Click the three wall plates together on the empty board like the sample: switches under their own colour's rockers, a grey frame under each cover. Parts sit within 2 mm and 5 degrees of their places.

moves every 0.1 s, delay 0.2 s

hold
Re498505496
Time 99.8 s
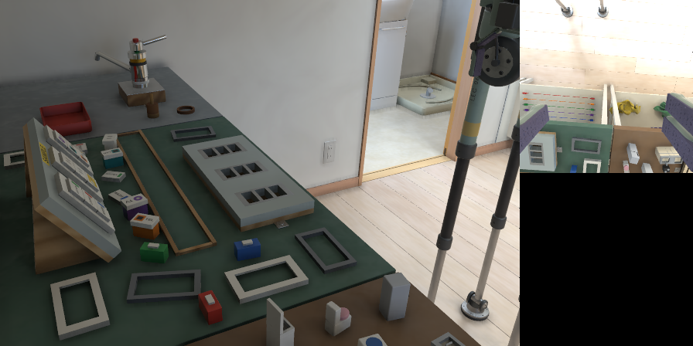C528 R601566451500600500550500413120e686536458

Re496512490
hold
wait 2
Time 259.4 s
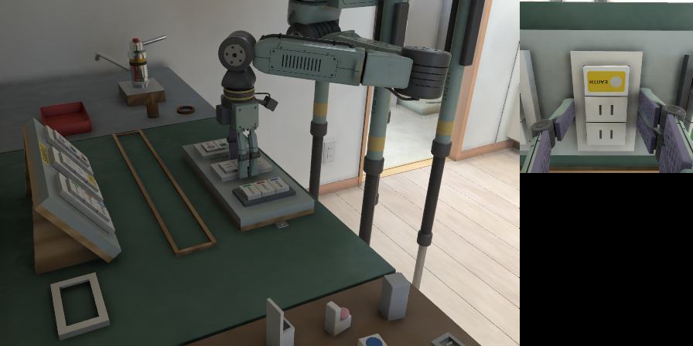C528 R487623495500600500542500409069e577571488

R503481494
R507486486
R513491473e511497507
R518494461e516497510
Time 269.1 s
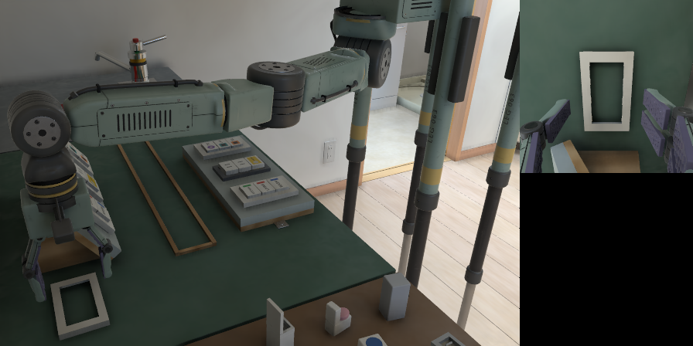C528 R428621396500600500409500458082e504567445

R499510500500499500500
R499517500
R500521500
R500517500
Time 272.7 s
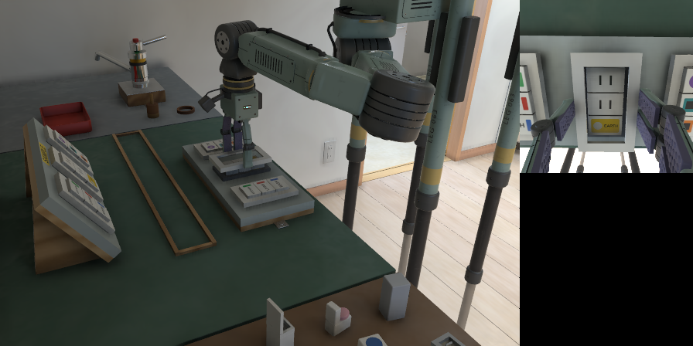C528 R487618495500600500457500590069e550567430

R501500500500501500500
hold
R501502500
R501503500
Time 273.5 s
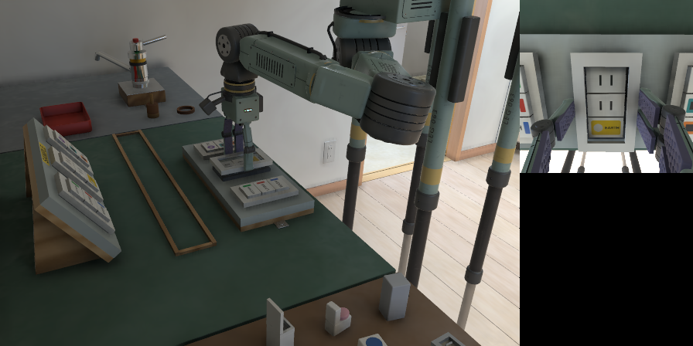C528 R488620495500600500458500591069e550568430

hold
hold
hold
R500502500
R500505500
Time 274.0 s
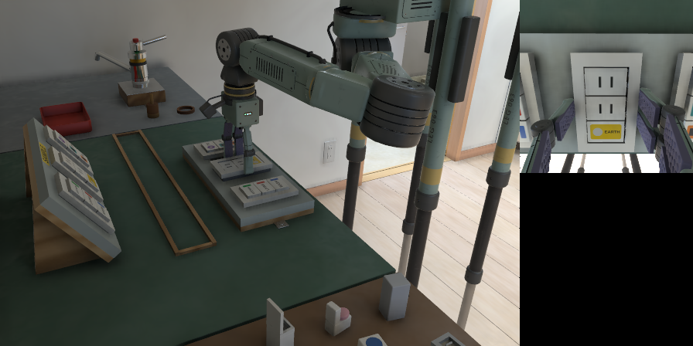C528 R488622495500600500458500591069e550569430

R500509500
R500512500
R500512500
R500514500
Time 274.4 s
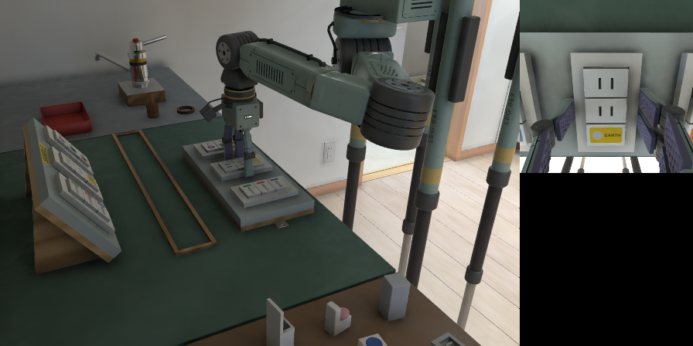C528 R488623495500600500458500591069e550570430

R500515500
hold
hold
R500507500
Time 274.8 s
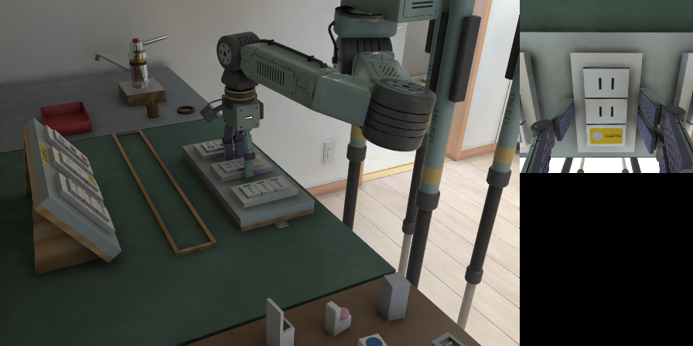C528 R488624495500600500458499591069e550571430

R500501500499500499510
R500500500
hold
R500499500500500500500
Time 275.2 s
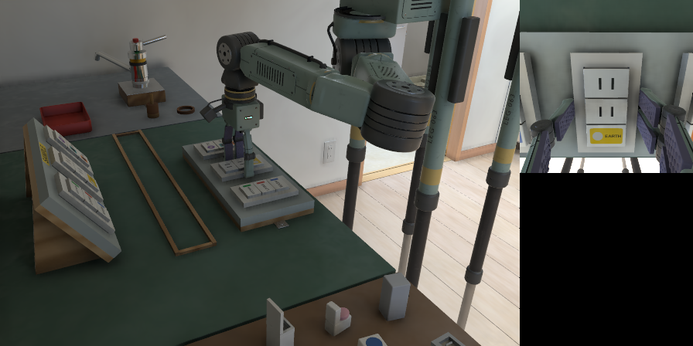C528 R488624495500600500458500591072e551571430

R500498500
R500494500
R500488500e500492500
R500478500e499486501
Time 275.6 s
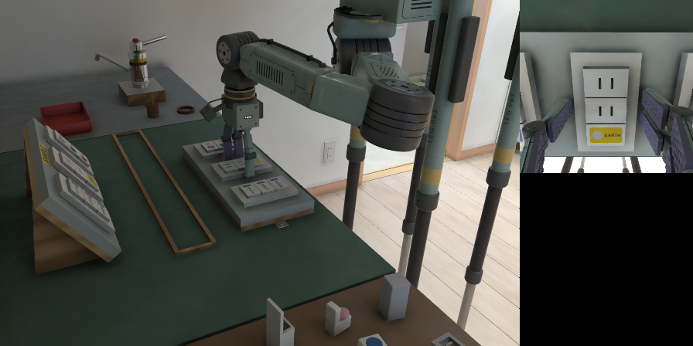C528 R488623495500600500458500591079e550571430

R500467500500500500506e500481501
R499458500e498478502
R499455500e502467504
R500460500e507460507
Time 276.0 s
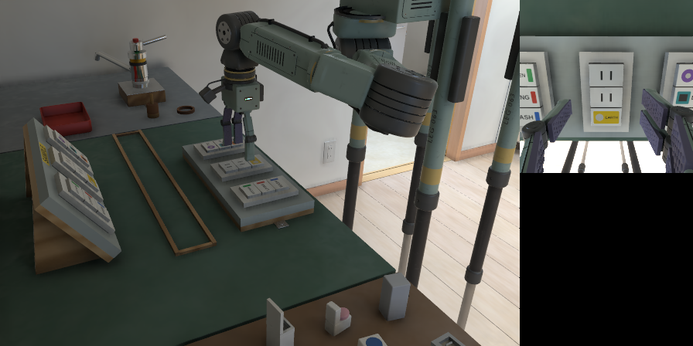C528 R488611495500600500458500591081e550565431

R500467500e506470506
R500479500e501486504
R500490500e500495501
hold
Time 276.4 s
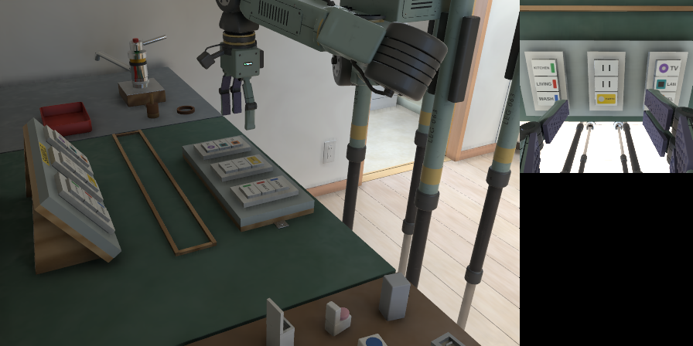C528 R488595495500600500458500591085e552551433

hold
hold
hold
hold
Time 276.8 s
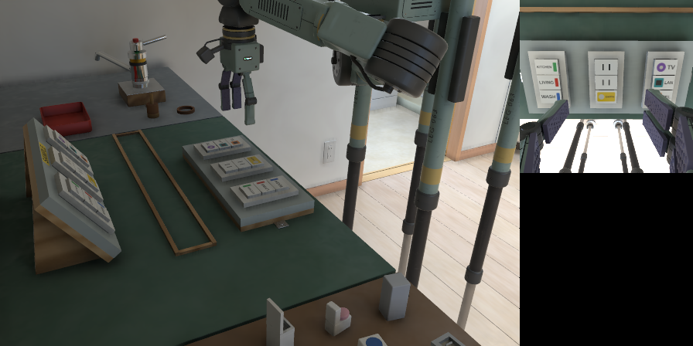C528 R488593495500600500458500591085e552550433

hold
hold
hold
hold
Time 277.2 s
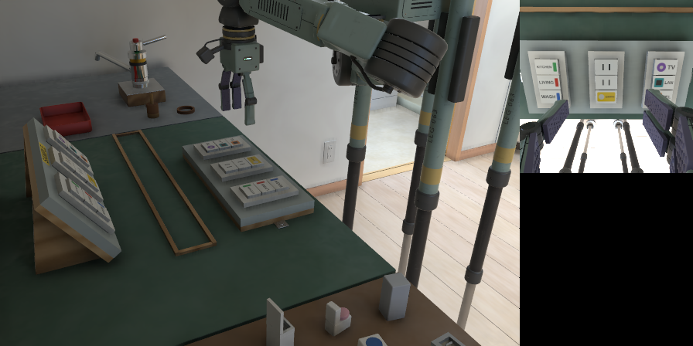C528 R488594495500600500458500591085e552550433

hold
hold
hold
hold
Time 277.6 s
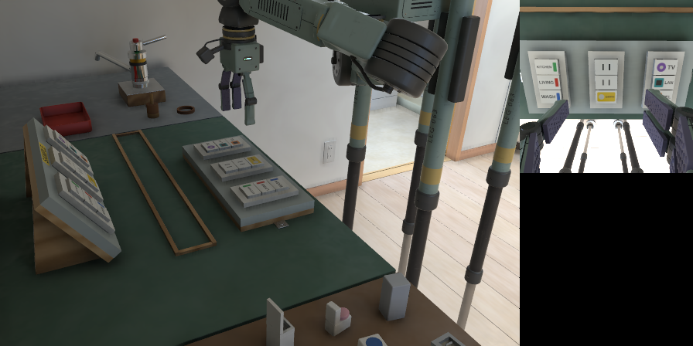C528 R488594495500600500458500591085e552550433

done
